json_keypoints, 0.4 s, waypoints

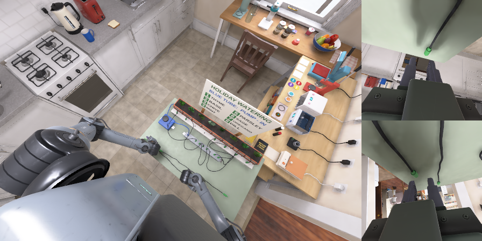R 151 -198 928, 3 -69 -72, 100 -2 5, 25. L 165 343 933, 5 63 -77, -100 -2 -8, 25. Base. Camera 202 31 1891, 25 19 -95, 60 -80 0
{"right": {"points": [147.5, -114.9, 1014.9, 128.0, -197.5, 927.1, 173.2, -198.3, 929.5]}, "left": {"points": [158.9, 267.4, 1025.9, 142.0, 342.8, 931.2, 187.3, 343.7, 934.8]}, "base": [0.0, 0.0, 0.000]}

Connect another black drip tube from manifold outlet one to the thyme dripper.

{"right": {"points": [131.1, -123.9, 1002.9, 112.7, -214.1, 922.6, 158.0, -212.1, 922.8]}, "left": {"points": [146.3, 264.7, 1002.0, 131.3, 355.4, 921.6, 176.6, 351.4, 921.6]}, "base": [0.0, -0.1, 0.000]}
